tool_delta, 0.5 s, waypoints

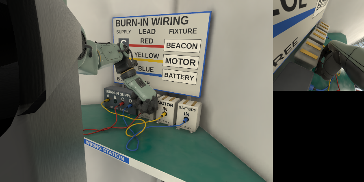R 35 292 666, -3 98 20, 81 14 -57, 0, tips 21 44 128, 25 66 130, 8 54 75, -14 52 67. Base. Camera 327, 1 28 96, 100 -2 0

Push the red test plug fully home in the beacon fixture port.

R500500499500500500500t505521488i505479486m500499500r500500500 B500500500
